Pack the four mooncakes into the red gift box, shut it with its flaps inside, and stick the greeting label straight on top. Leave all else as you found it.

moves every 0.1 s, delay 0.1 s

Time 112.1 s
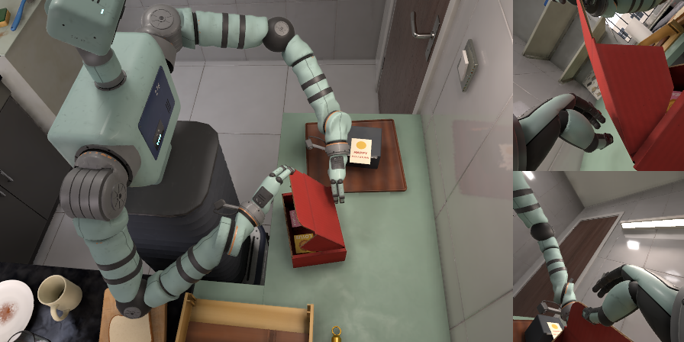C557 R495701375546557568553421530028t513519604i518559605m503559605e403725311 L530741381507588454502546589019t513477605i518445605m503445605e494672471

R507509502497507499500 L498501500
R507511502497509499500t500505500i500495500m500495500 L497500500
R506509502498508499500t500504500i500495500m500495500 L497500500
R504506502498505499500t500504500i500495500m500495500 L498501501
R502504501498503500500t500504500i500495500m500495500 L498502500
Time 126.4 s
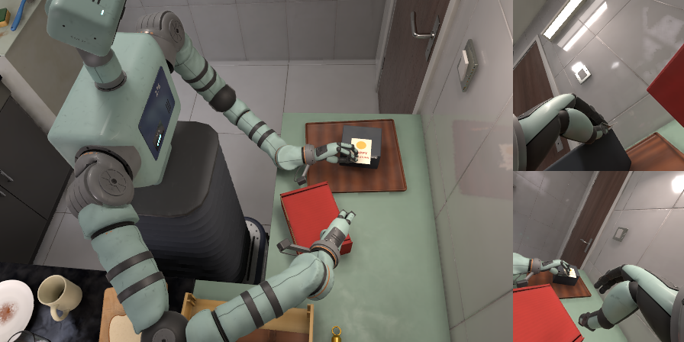C557 R523715348503586551571462559047t513510605i518569605m504569605e441681282 L545747416588547487452587488000t513462603i517456605m503452605e445727470

L500484507
L500482509t503485493i502515493m501505498
L500480510t502483492i499516492m500506497
L501479509t502482491
L502477508t502488495i501512494m500503498
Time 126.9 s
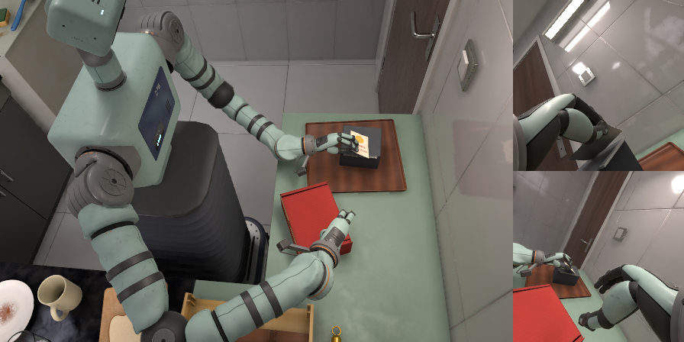C557 R523715349503586551571462559047t513510605i518569605m504569605e441681282 L545739420587547487452587488000t513462603i517456605m504454604e443727474

L501475506t501488495i499511495
L498474503500501501500m500504498e502497508
L496475498500504503500
L492481491500508506500
L488488486501512508500
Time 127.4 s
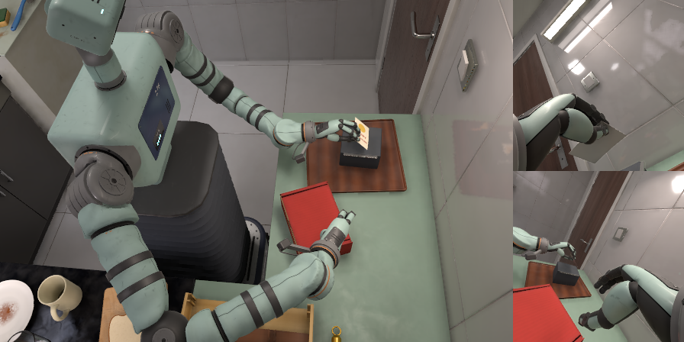C557 R523715348503586551571462559047t513510605i518569605m504569605e441680282 L544726420584552482446584491000t513463603i520456605m503453605e443726479

L485490483502515509500
L484491482502515510500t502486494i497511495m500505498
L484492482503515510500t502484492i497512494m500506497
L483492481503516509500t503482491i497514493m500507497e525481520
L482493479503517509500t503481491i498515493e527479518
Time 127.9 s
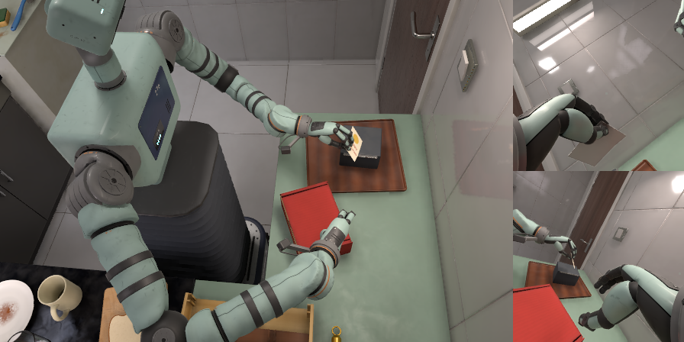C557 R523715349503586551571462559047t513510605i518569605m504569605e441680282 L537723409568565465434574509000t513463603i519456605m503453604e448722486

L481495477503518507500e526480513
L480496474503518505500i499516492m501506497
L479497473502518503500
L477500472499518500500
L476503471496518497500
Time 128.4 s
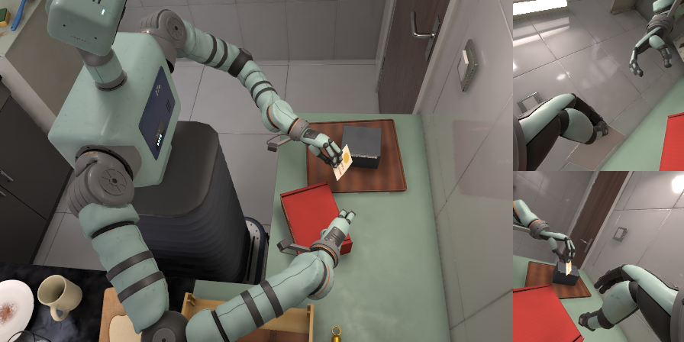C557 R523715349503586551571462559047t513510605i518569605m504569605e441681282 L525722392545572448436567537000t512463603i516456605m503454604e461712492

L476505472494518495500
L476507474493517494500
L477509476491515493500
L478511478490514494500
L480512480490514495500t503485493i500514493m500505497
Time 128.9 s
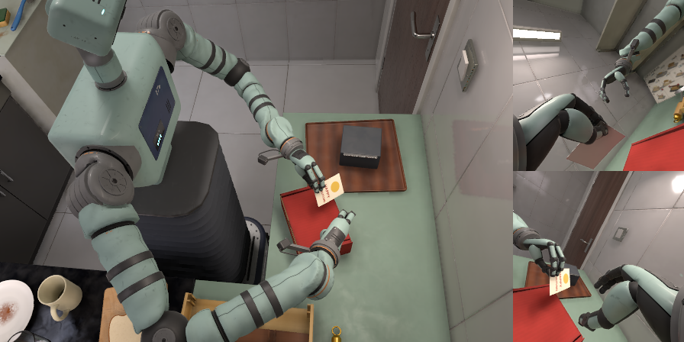C557 R523715349503586551571462559047t513510605i518569605m504569605e441681282 L514726378536560429455578543000t512463603i516456605m503454604e457717487

L482512482490512495500t503488495i501512495m500503498
L486509487492509497500t502487495m500504498
L491505491494506498500t502484493i496511495m501506497
L496501496497503499500t502486494i496509496m501505498
Lt502487495
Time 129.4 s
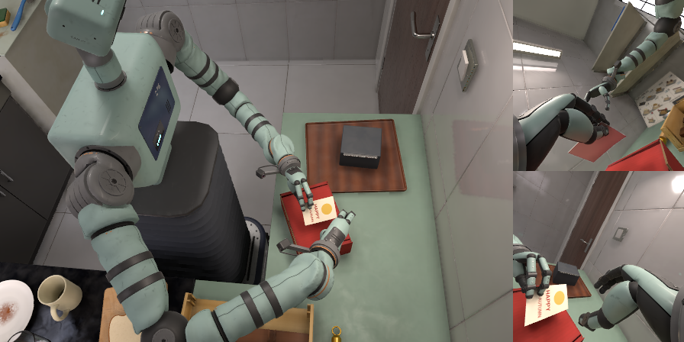C557 R523715348503586551571462559047t513510605i518569605m504569605e441681282 L507730369526547416468587538000t513464604i520457605m503453604e448726475

hold
Lt503487495i499510495
R499500503 L499500501
R501505508 L497507502
R502512515 L495514502
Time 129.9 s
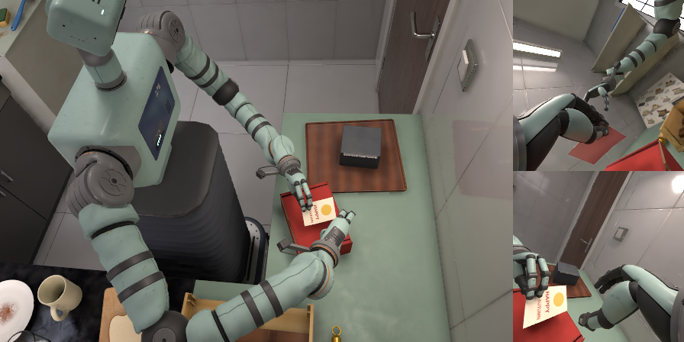C557 R523716349503586551571462559047t513510605i518569605m504569605e441681282 L507731369526547416468587539000t512463604i519457605m504453605e447726475

R504520524 L495517502
R506526531 L497518503
R506529535 L497516506
R505531535 L496514508e488503497
R504527532 L496513508e489503497
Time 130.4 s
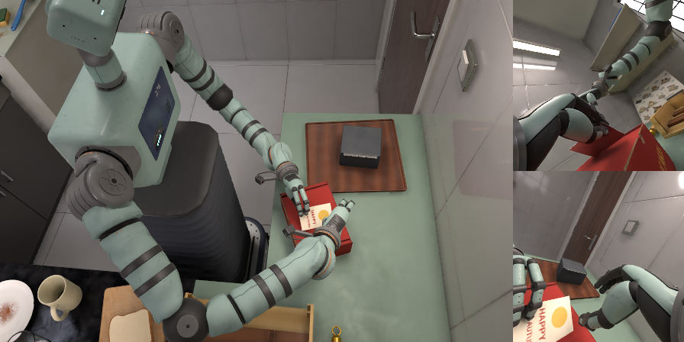C557 R526730364503586551571462559047t513510605i518569605m504569605e447689290 L505741371526547415468587538000t512463604i519457605m504453605e442728472

R503522526 L496510506e494502498
R502517516 L498505503e498501499
R501512507 Le500500499
R500510502 Lt504487494m500505497
R499509501
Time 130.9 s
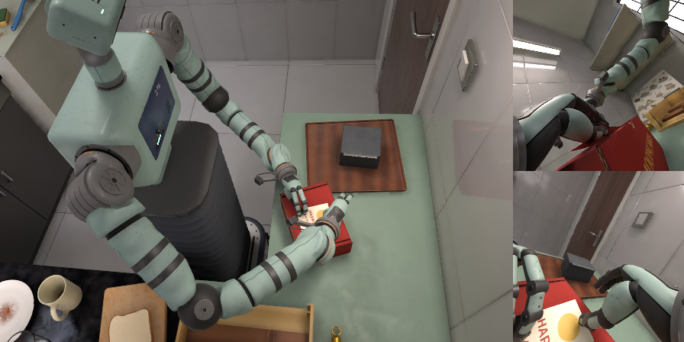C557 R527742374503586551571462559047t513510605i518569605m504569605e450697299 L504745373526547416468587538000t513463604i519457605m504453605e439729471

hold
R499501501 L499499501
L499499501
hold
R499500501500500500500 Lt503491497i498507497m500504498
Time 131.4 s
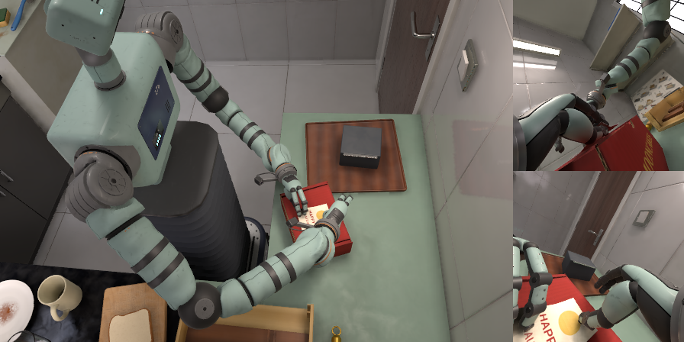C557 R527743373503586551571462559046t514511605i518569605m504569605e450698300 L504745373526547416468587539000t513463603i519457605m504453604e439729471

Rt498499499 Lt501497499i499502499m500501499
Rt498498499 L499498500t500501500i500499500m500499500
Lt500501500i501499500m500498500
Rt497498500 Lt500502500i501498500m500498500
Lt500503500i501497500m500497500
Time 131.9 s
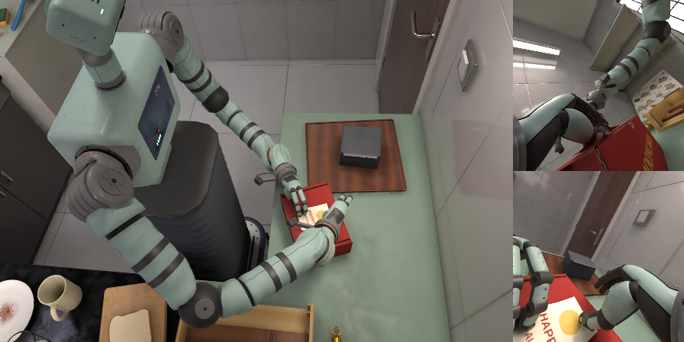C557 R527743373503586551571463559046t514511604i518569605m504569605e450698300 L504745372526547416468587538000t512465604i519455605m504452604e439729471

Lt500507500i500494500m500495500
Rt497498500 Lt501509500i499494500m500497500
Lt501509501m500498501
Lt501509501
Rt497497500 Lt502509502
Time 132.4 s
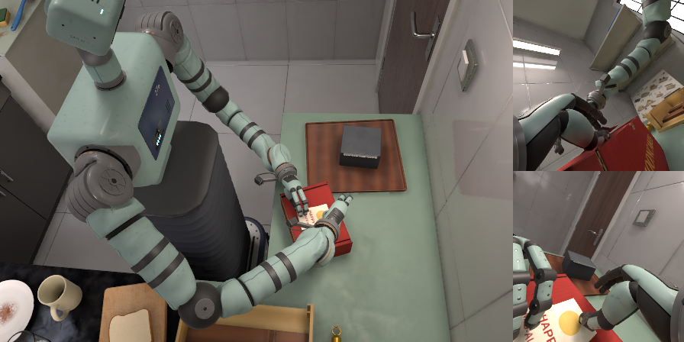C557 R527743373503586551571463559046t513511604i518569605m504569605e450698300 L504745372526547415468587538009t512470603i518449605m504447605e439729471

L499499501t502510501
Rt497497501 Lt502510502i500499501
Rt496497501 L499499500
L498499500t502509502
L492499502
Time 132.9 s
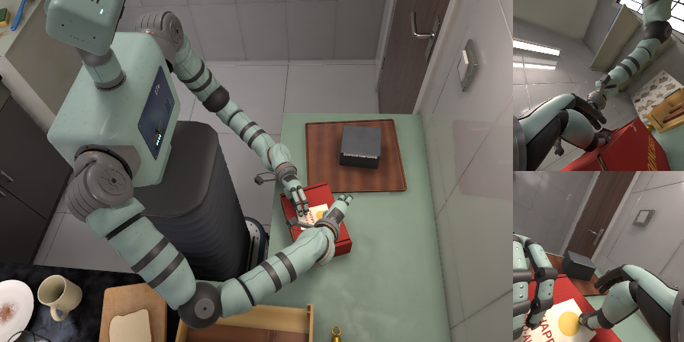C557 R527742374503586551571463559046t513510605i518569605m504569605e450698300 L504744372526547416468587539014t512474604i518447606m504447605e439729471

L484500504t502508501
L480500505
Rt493499499 L478499506t504507501
L479495510503500501500
Rt493500499 L481489513506501502500
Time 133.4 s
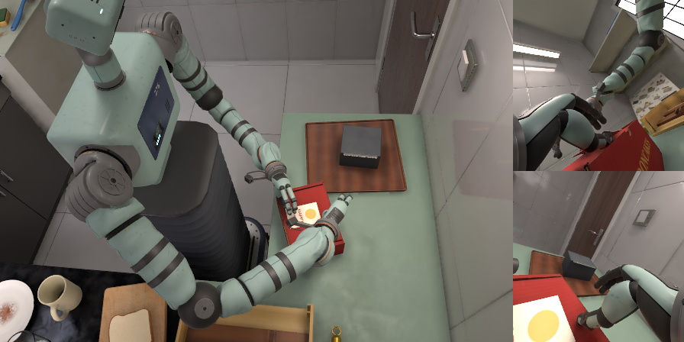C557 R527742374503586551571463559047t515509605i518569605m504569605e450698300 L495743374526548416468586539017t514477605i518447606m504447605e433730474

L484481517509502504500t500502501
L488477519511503504500t500500501
L492480516509502503500t500498500
L495487510506501503500t499496500
L497493504503501502500t499495499
